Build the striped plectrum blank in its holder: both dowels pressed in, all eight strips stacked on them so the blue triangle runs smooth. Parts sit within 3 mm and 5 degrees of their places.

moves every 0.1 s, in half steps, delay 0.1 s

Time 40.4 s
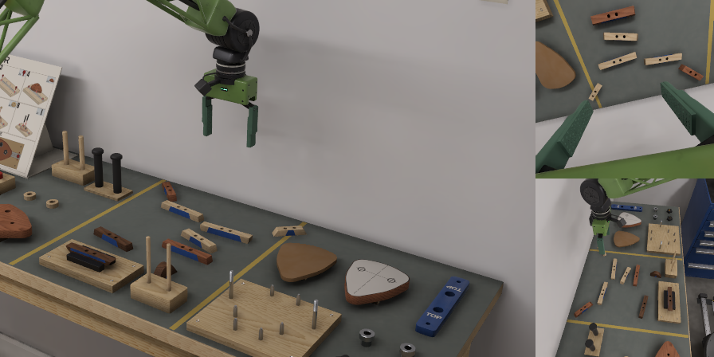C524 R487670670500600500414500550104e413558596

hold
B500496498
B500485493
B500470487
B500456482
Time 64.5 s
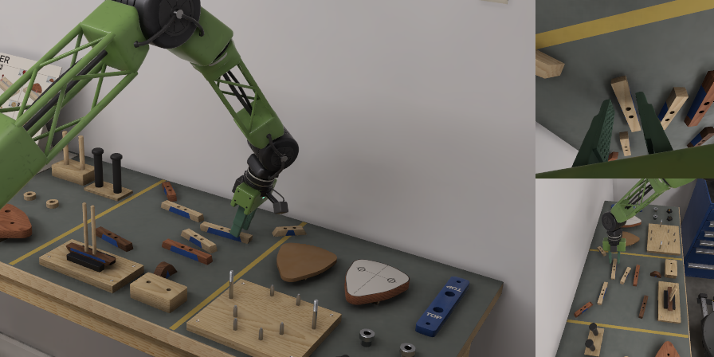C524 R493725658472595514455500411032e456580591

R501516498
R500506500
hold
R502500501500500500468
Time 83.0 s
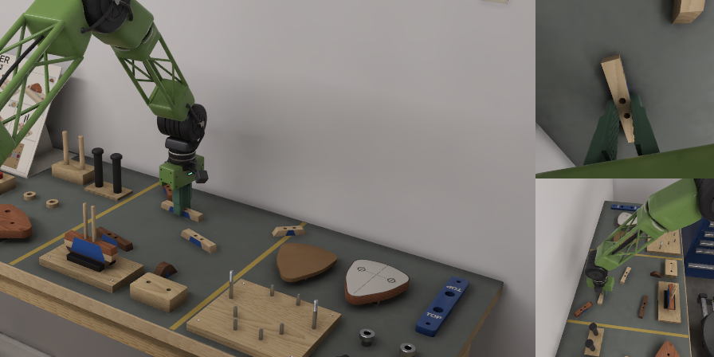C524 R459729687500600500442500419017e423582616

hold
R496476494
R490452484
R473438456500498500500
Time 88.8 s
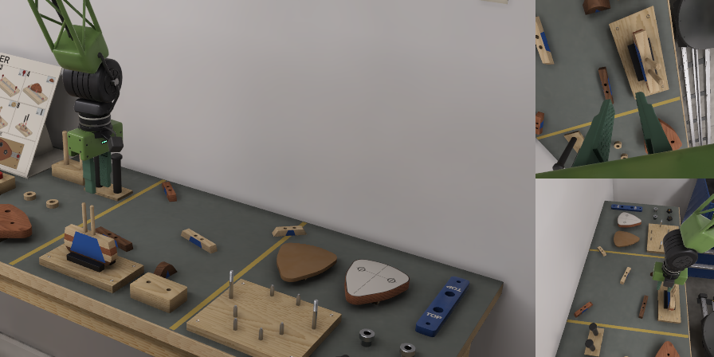C524 R421691635500600500442500418032e395532575

R509594549500508500500
R510594543500508500500
R507590537503506499500
R504572524503504499500
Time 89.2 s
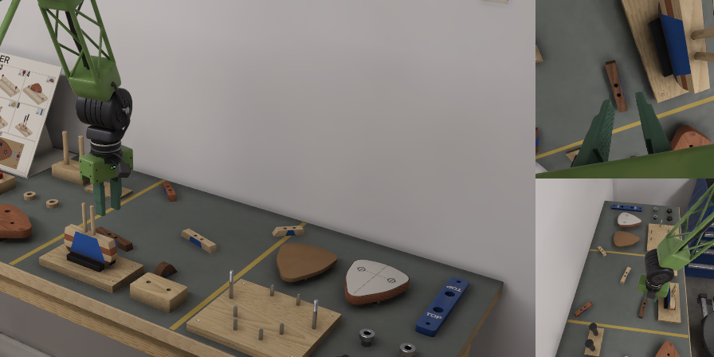C524 R423710645500600499437499423032e401547593

R503550512
R502524505
R499508502
hold
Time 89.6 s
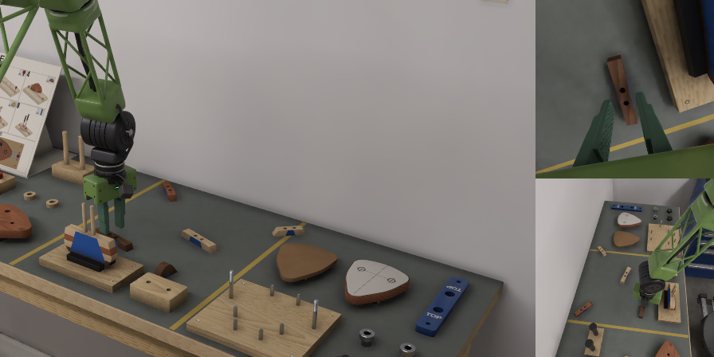C524 R424722649500600500435500424032e404555601

R500500500
hold
hold
hold
R500514500
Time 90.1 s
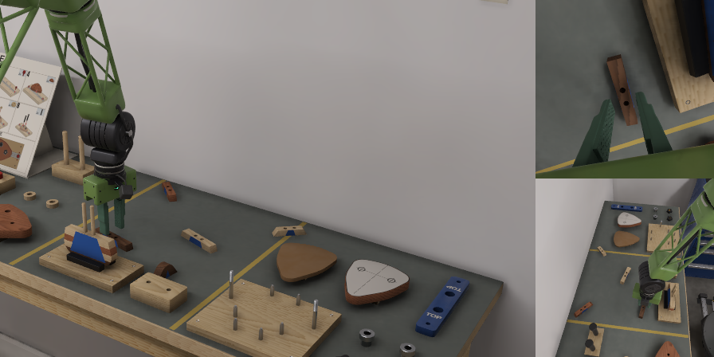C524 R424722649500600500435500424032e404555601

R501530498500502500500
R503536499
R501528498
R500514500
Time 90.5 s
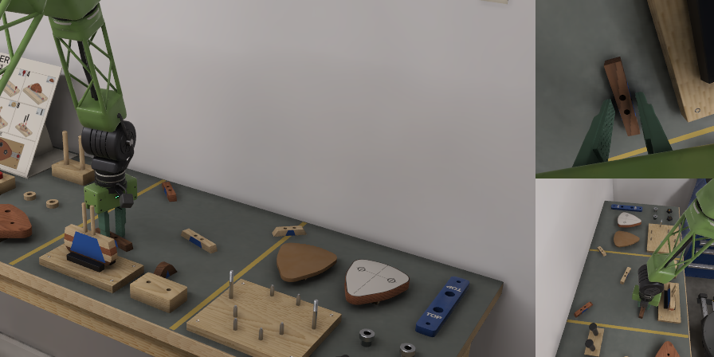C524 R424728649500600500435500424032e406559604

R499506502
R500500500
R500500500500500500468
hold
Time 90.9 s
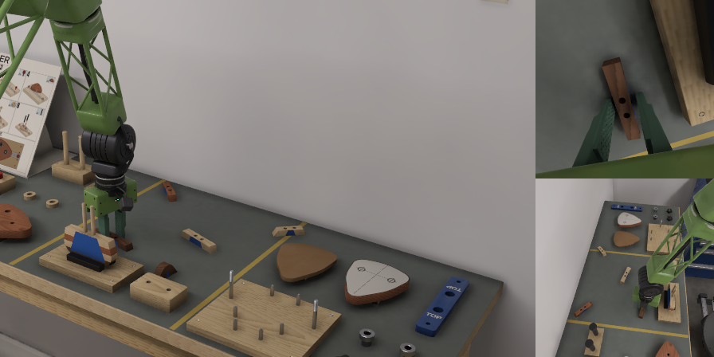C524 R424729649500600500435500424032e406560605

hold
hold
hold
hold
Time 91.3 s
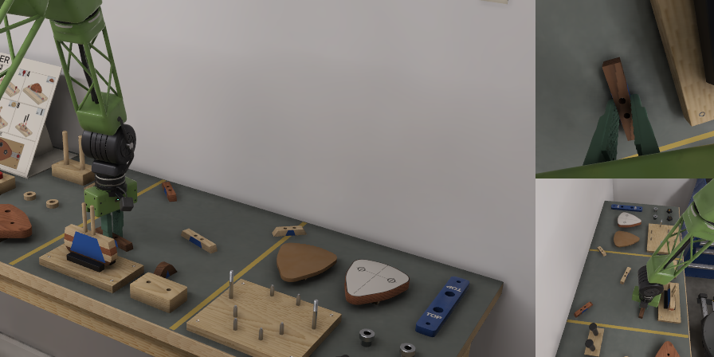C524 R424729649500600500435500424018e406560605

hold
hold
R499474497
R498446490500498500500
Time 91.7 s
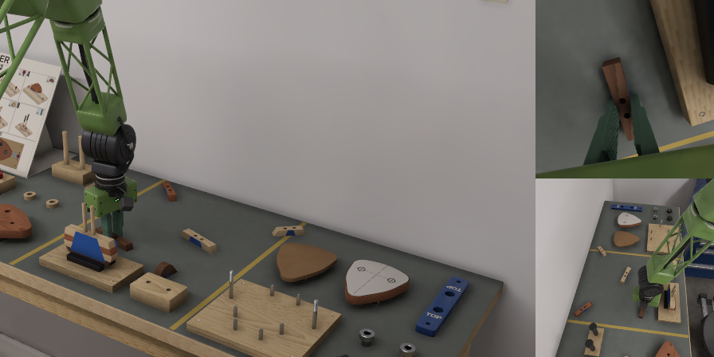C524 R424729649500600500435500424017e406560605

R494420471500492500500
R491410454500488500500
R490404444500488500500
R488404438497488501500
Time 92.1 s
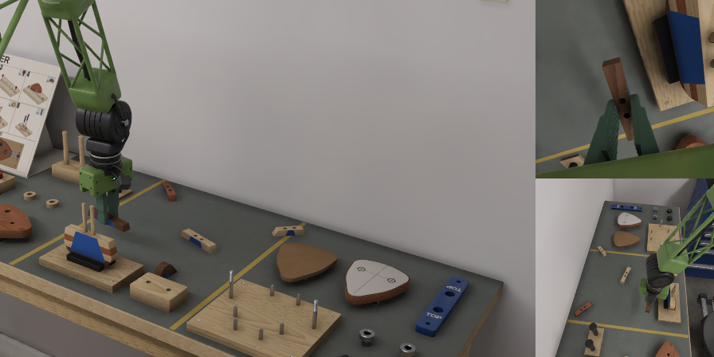C524 R423711642500600501439501421017e402548594

R489408441497486501500
R490412444500486500500
R491432454500490500500
R494456466497492501500
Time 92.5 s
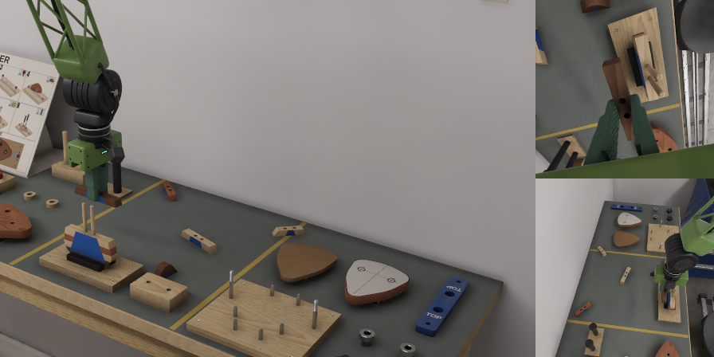C524 R421692630500600501447501415017e396532575

R497482483497496501500
R498494495
hold
hold
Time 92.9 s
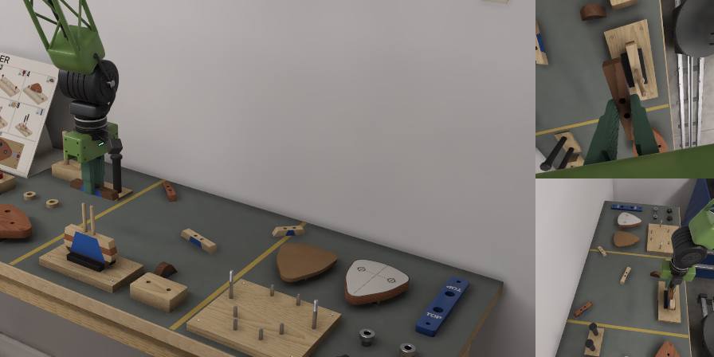C524 R420688626500600500449500414017e394528569

hold
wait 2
R494502479
R490504462
R490502462
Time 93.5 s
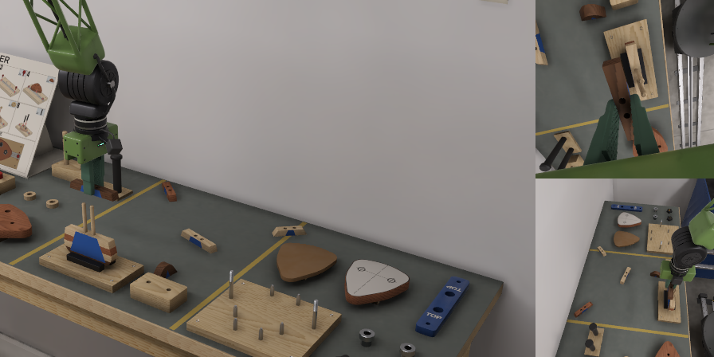C524 R419689625500600500449500414017e394528568

R493504474
R497506488
R498510495
R500516500
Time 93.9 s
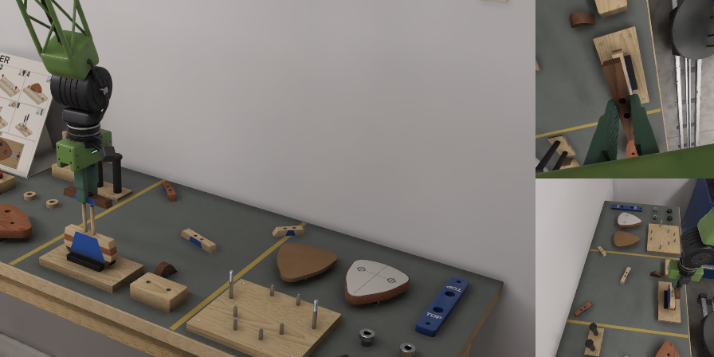C524 R418689619500600500449500414017e394526566

R499520502
R502530501
R502542501
R503556499
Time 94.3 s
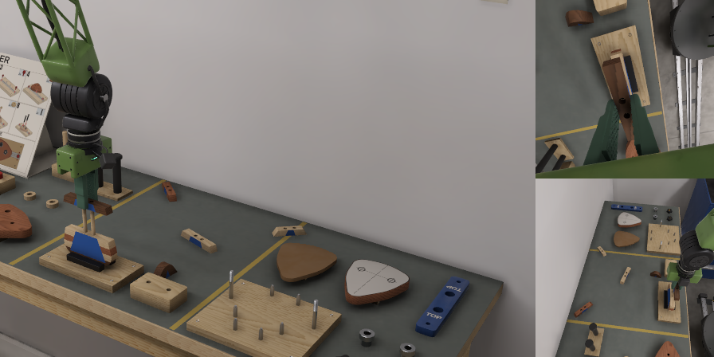C524 R418694619500600500449500414017e395529570

R501562498
R501556498
R500538500
R500518500
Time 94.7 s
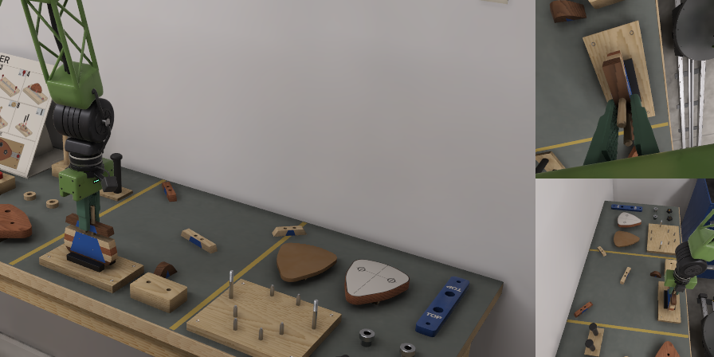C524 R418706619500600499449499414017e400536579

hold
hold
R500504500500500500514
hold
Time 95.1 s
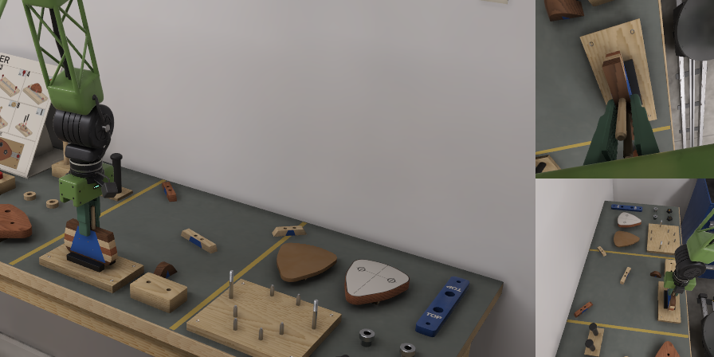C524 R418708619500600500449500414017e401537581

hold
hold
hold
hold
R500472500
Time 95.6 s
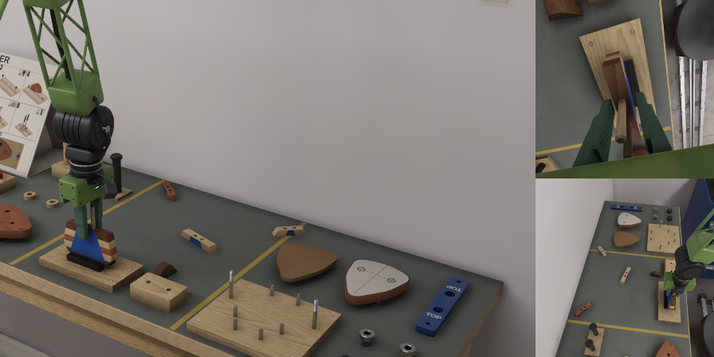C524 R418709619500600500449500414032e401537581

R500442500
R501412498
R507402504
R531416518500504500500
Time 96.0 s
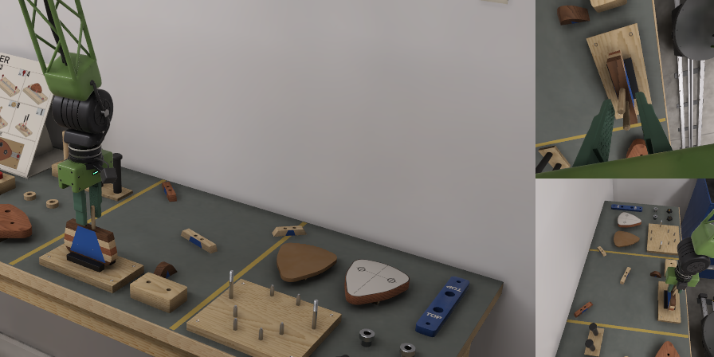C524 R418698619500600500449500414032e397531572

R557446534500508500500
R577500547500512500500
R581540548500512500500
R585560550500512500500
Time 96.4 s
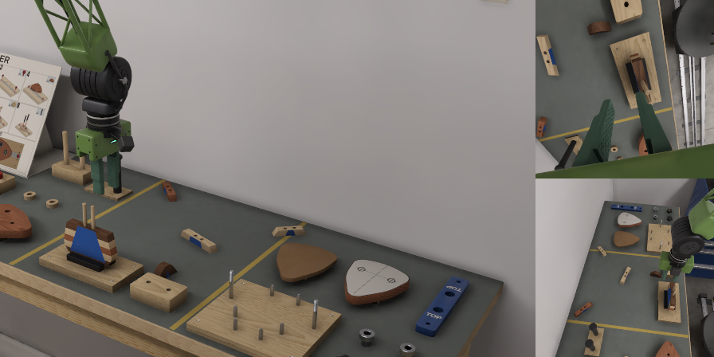C524 R429686625500600500445500417032e399528567

R584564552500512500500
R583562549501512498500
R583562549501512498500
R583562549501512498500
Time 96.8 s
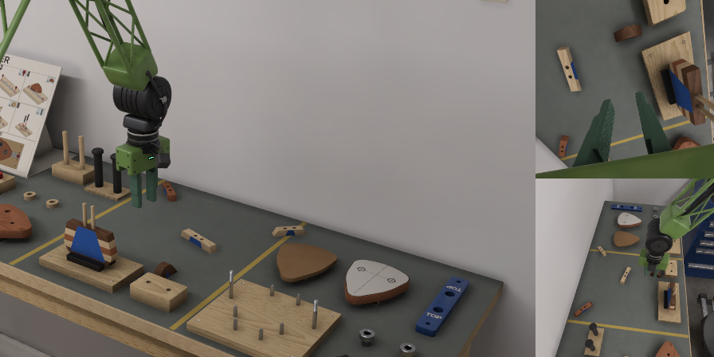C524 R446699636500600499438500422032e413541579

R583562549501512498500
R581564548500512500500
R576562544502512501500
R555556533503508499500
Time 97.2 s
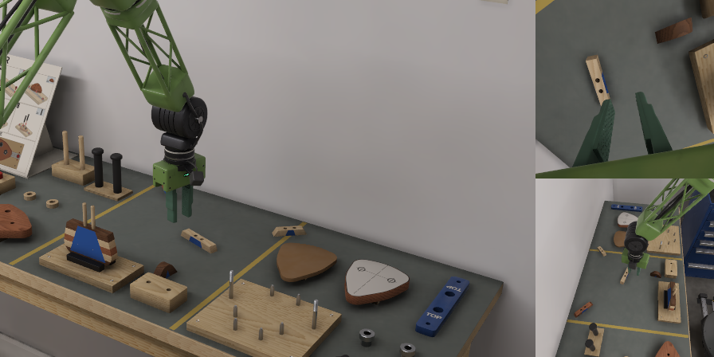C524 R464712646500600499431499428032e426556590

R531546519501504498500
R512524508501502498500
hold
R500500500
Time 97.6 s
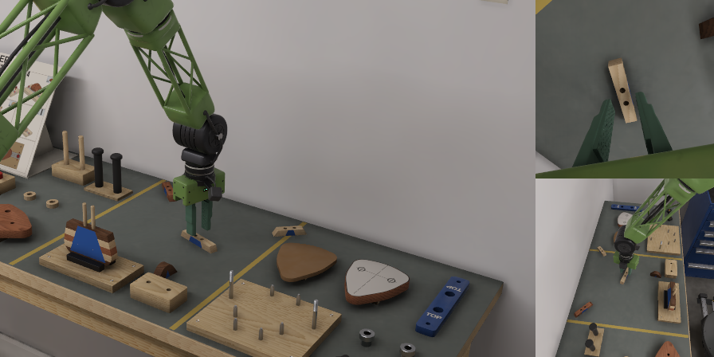C524 R472722651500600500428500431032e433565595

hold
hold
hold
hold
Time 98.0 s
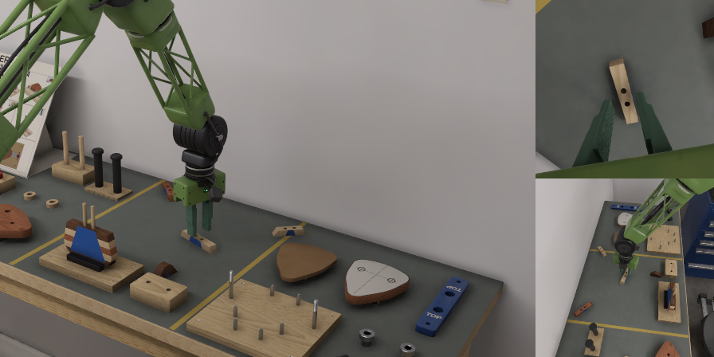C524 R472722651500600500428500431032e433565595

hold
R500514500
R498528499
R500534500500502500500
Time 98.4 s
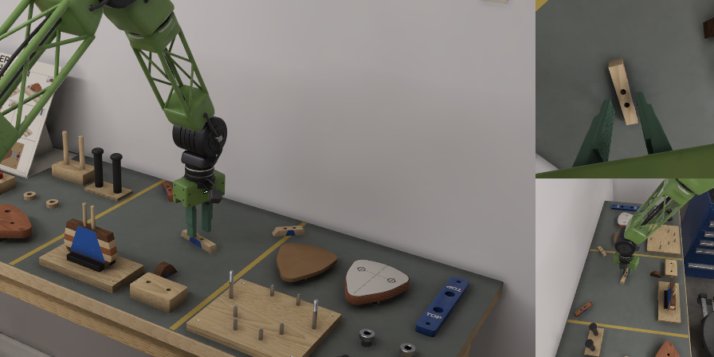C524 R472724651500600500428500431032e434566596

R500528500
R500518500
hold
hold
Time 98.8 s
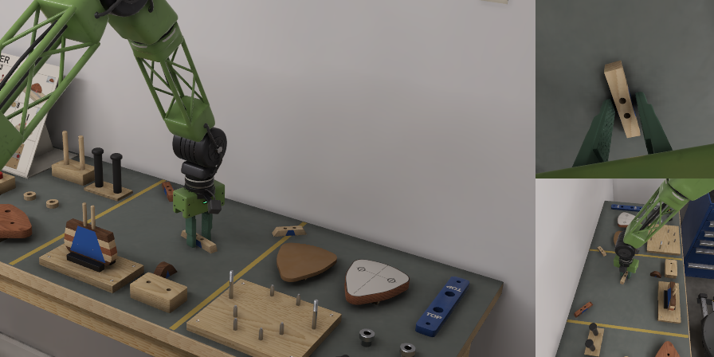C524 R472729651500600500427500431032e435570598

R500498500500500500468
R500500500
hold
hold
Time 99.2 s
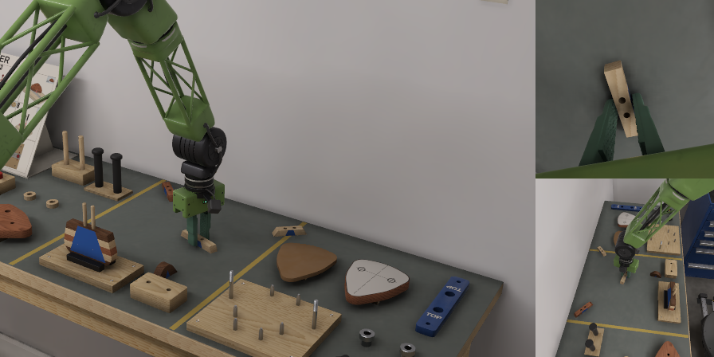C524 R472729651500600500427500431019e435569598

hold
hold
hold
hold
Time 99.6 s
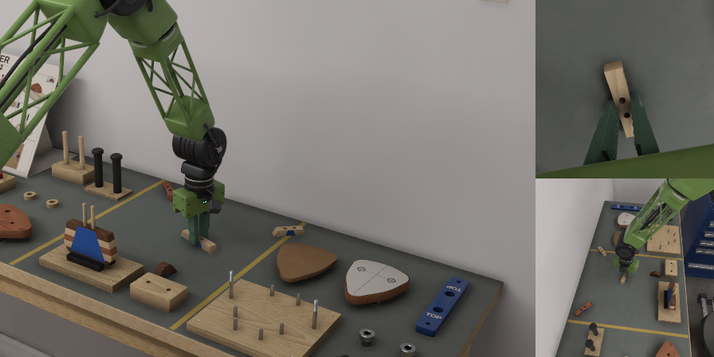C524 R472729651500600500427500431017e435569598

R496476498
R486450491500498500500
R460434478500492500500
R434436466500488500500
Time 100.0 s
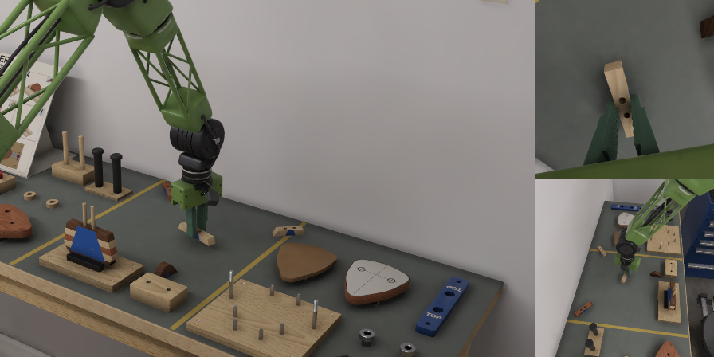C524 R470722650500600500428500430017e433566596

R418438458500488500500
R415438454499488502500
R416440457497486501500
R416440457497486501500
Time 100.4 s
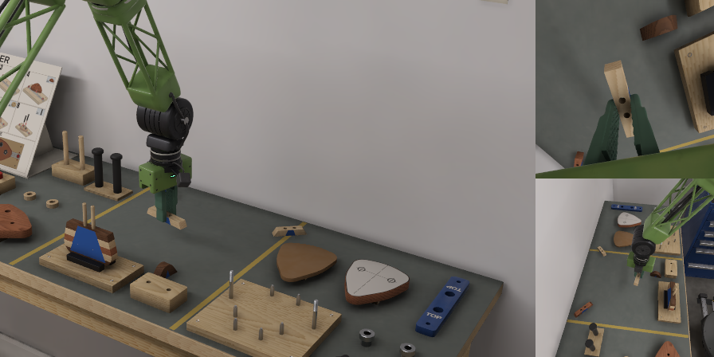C524 R453709641500600500435501424017e421551588

R415438456500486500500
R417440455500486500500
R417440455499486502500
R420444459499486502500
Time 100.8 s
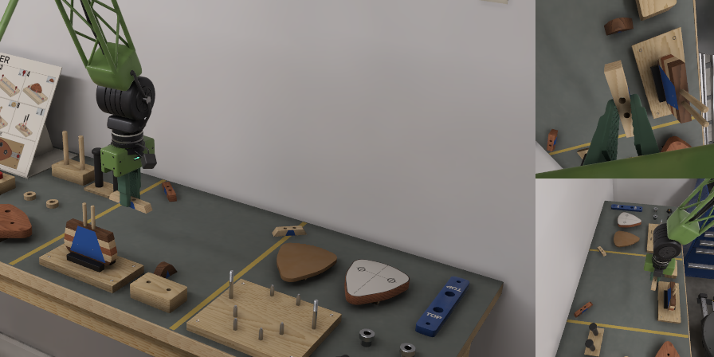C524 R435696631501600501443501418017e407537577

R436460467499490502500
R456476476499494502500
R478492489499496502500
hold
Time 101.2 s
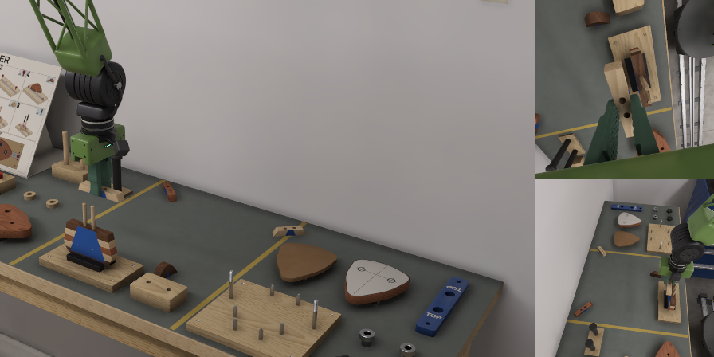C524 R423688625500600500449500414017e396528568

R500500500
hold
hold
hold
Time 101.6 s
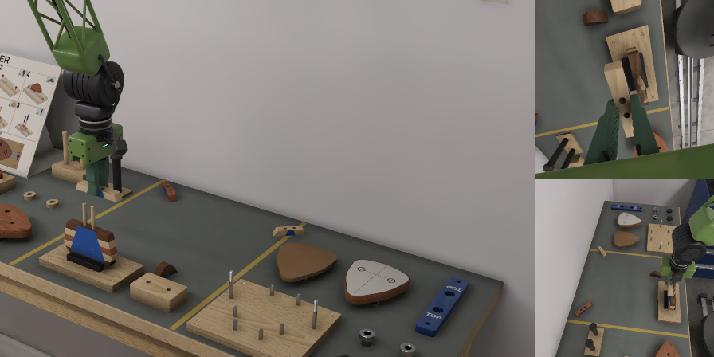C524 R422688625500600500449500414017e396528568

hold
hold
R487502485
R476504471
R477504469
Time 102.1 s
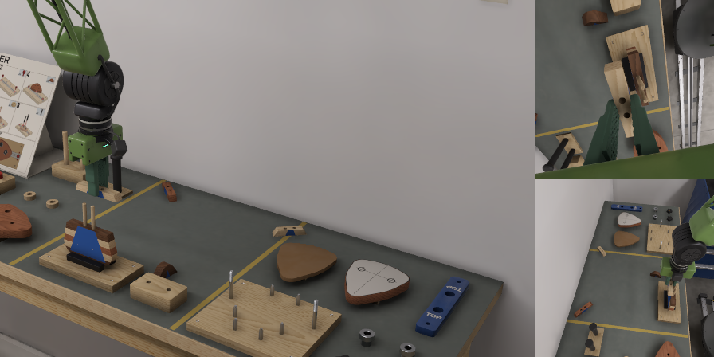C524 R422688624500600500449500414017e395527567

R485504480
R492506489
R497510496
R500516500
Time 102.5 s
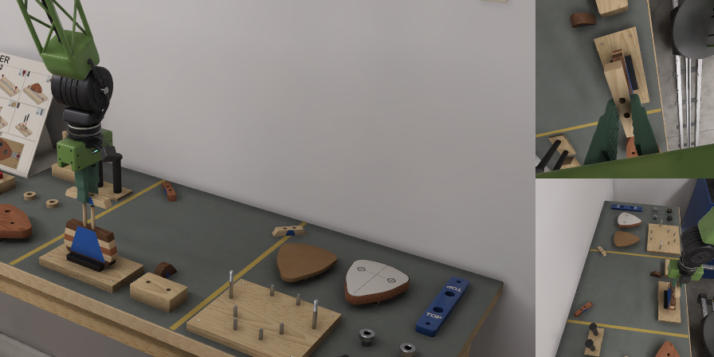C524 R418689619500600500449500414017e394526566

R500522500
R500538500
R500556500
R501560503
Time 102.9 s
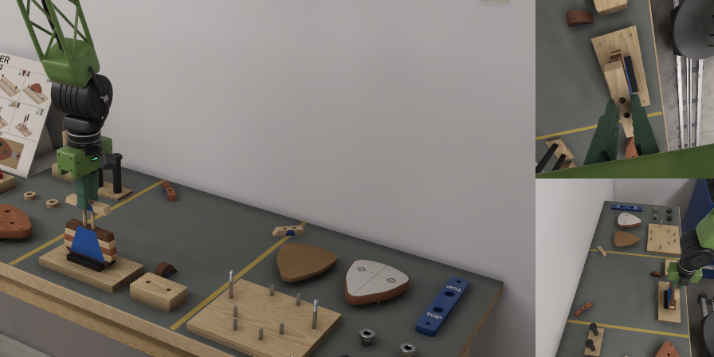C524 R418694619500600500449500414017e396529570

R500548500
R500528500
hold
hold
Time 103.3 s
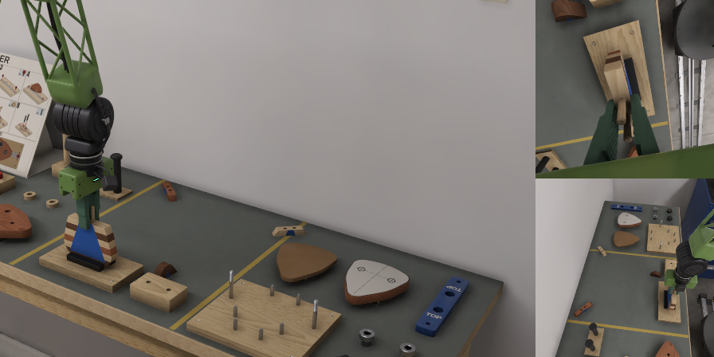C524 R418704619500600500449500414017e399534577

hold
R500504500500500500514
hold
R500502500
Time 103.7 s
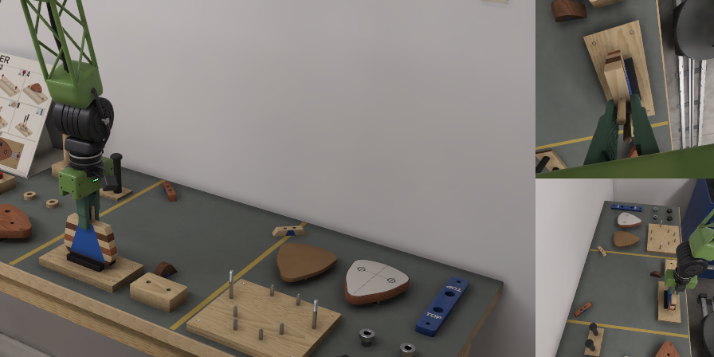C524 R418704619500600500449500414020e399535578

hold
hold
hold
R500474500
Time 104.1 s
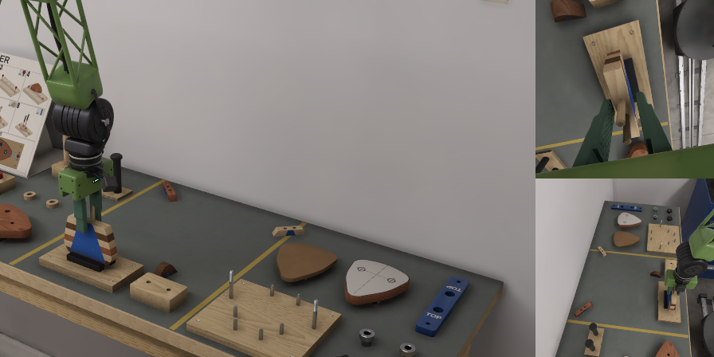C524 R418705619500600500449500414032e399535578

R502446501
R500418504500502500500
R504408515500504500500
R513418542500508500500
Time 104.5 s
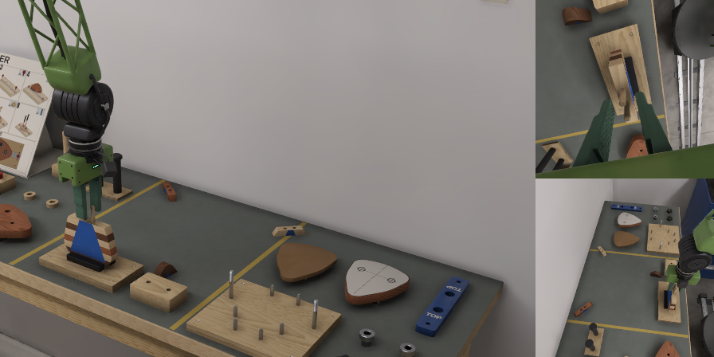C524 R418695619500600500449500414032e396529570

R523442571501514503500
R529480596500520504500
R532506603503522504500
R531524604503522504500
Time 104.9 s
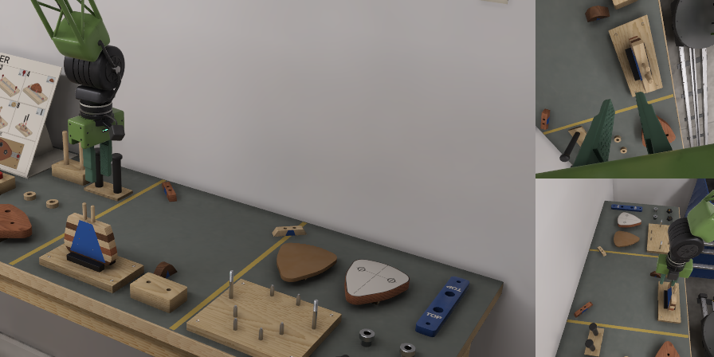C524 R422682633499600501441500419032e394527568

R532532603503522504500
R531538600505522503500
R531544597505522503500
R531546597504520502500
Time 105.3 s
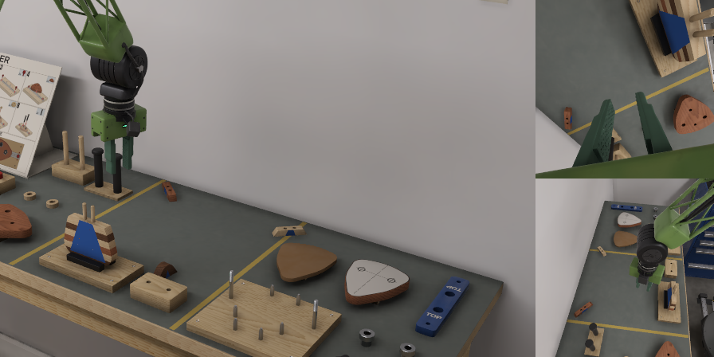C524 R429688655496600503428499430032e400538582

R531550597504520502500
R531550595505520503500
R531550595505520503500
R531550595504520500500
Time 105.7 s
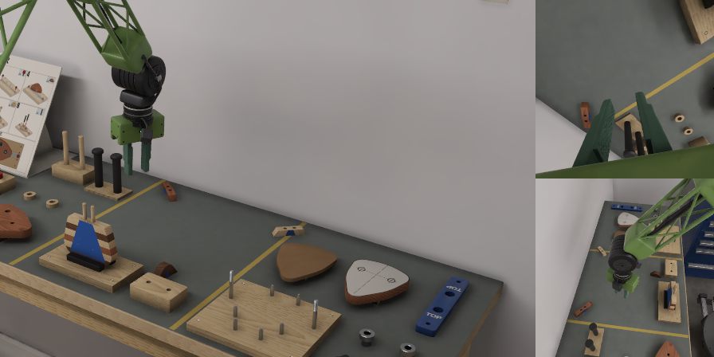C524 R435697675495600506419499442032e406552597

R530550595504522500500
R530548595506522501500
R531550595505520503500
R530552593505520503500
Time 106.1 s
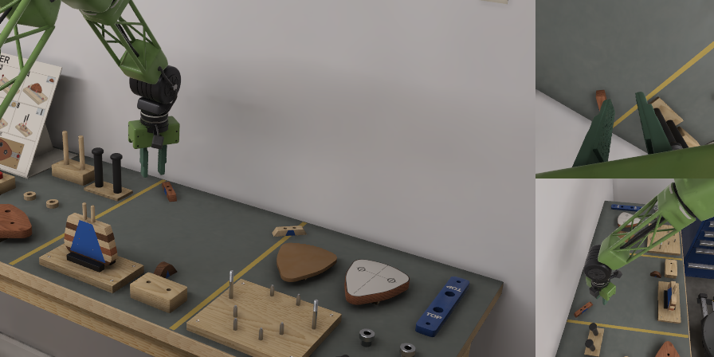C524 R442708696495599509411500455032e411568611

R529554587504518500500
R520548563504512500500
R511540537503508499500
R506522514
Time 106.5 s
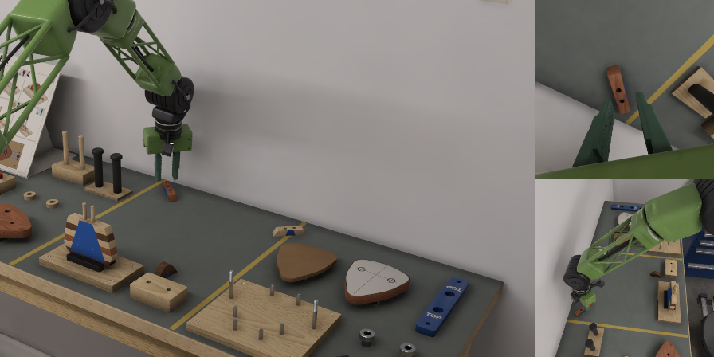C524 R447719713495599512406499466032e415585622

hold
hold
hold
hold
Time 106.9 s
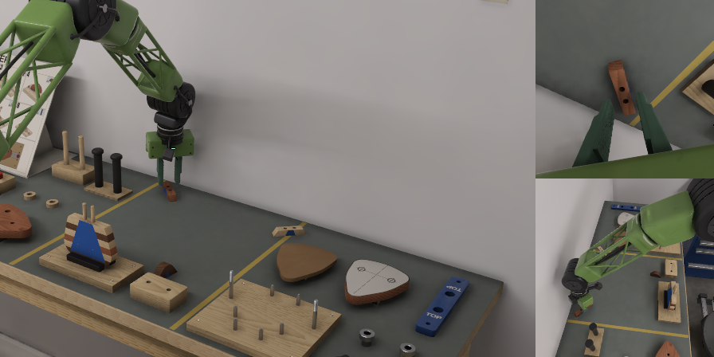C524 R448721715496599513405500468032e415588623

R500516500
R502530501
R502536501
R500528500
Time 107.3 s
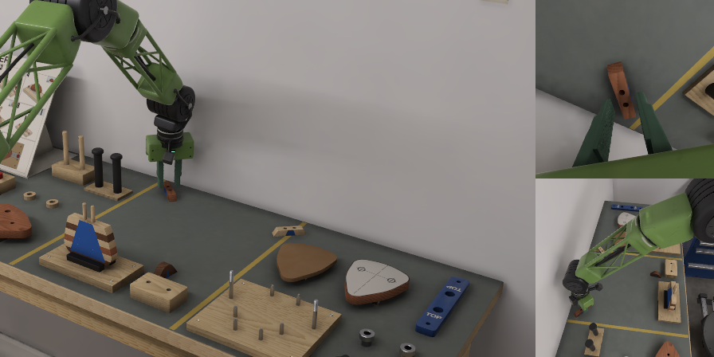C524 R448725715496599513405500468032e416589624

R500516500
R500508500
hold
R500500500502500501468
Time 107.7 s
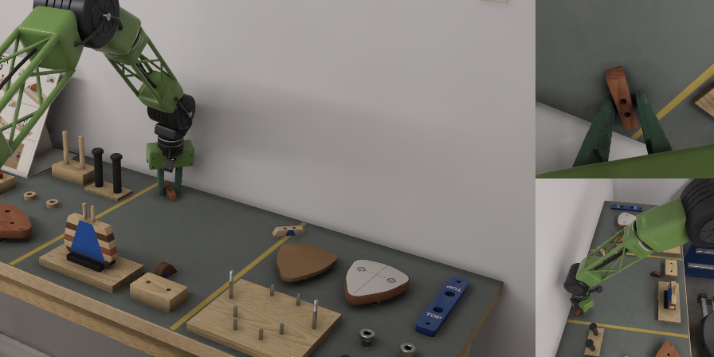C524 R448729715496599513405500468032e416592625

hold
hold
hold
hold
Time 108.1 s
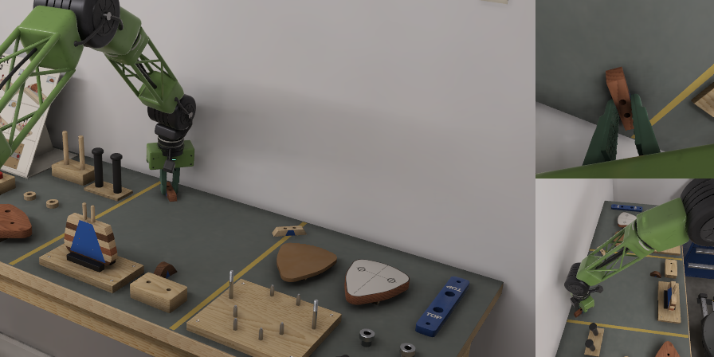C524 R448729715495599513405500468018e416592625

hold
hold
hold
R500472500
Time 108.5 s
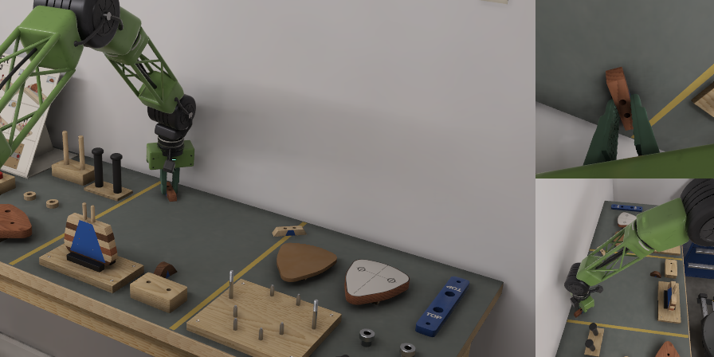C524 R448729715495599513405500468017e416592625

R498444495
R491422473500494500500
R484422450498488499500
R477434424498484499500
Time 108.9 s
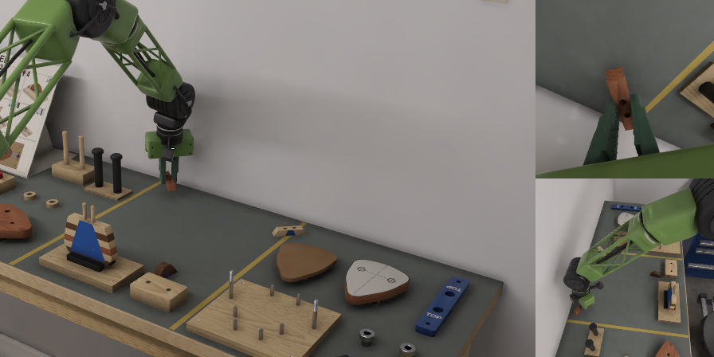C524 R447719713495599514406500466017e415584621

R470450405500480500500
R468464397499476502500
R467466395497474501500
R467470395497476501500
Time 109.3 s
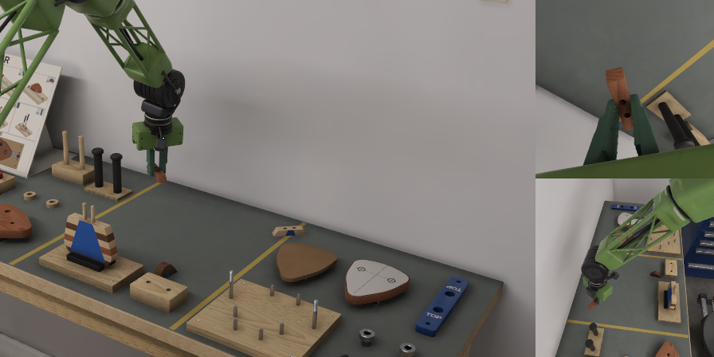C524 R442707695494599513412501453017e411566609

R467470395497476501500
R467468395500476500500
R466470397500476500500
R466468397497476501500
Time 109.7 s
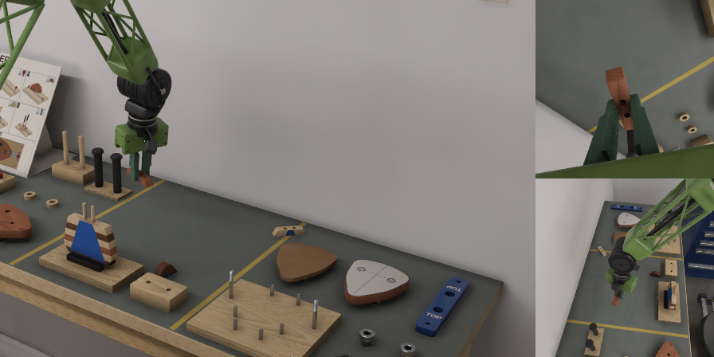C524 R435701672492599512421501438017e408551595

R468468397497474501500
R467468395497474501500
R467468395499476502500
R468470397499476502500
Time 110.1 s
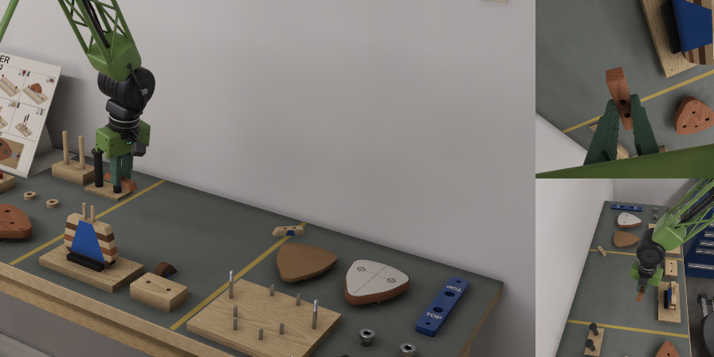C524 R427694650490599510434501425017e403539581

R470472401498478499500
R476482422498482499500
R483492447497486501500
R493500474
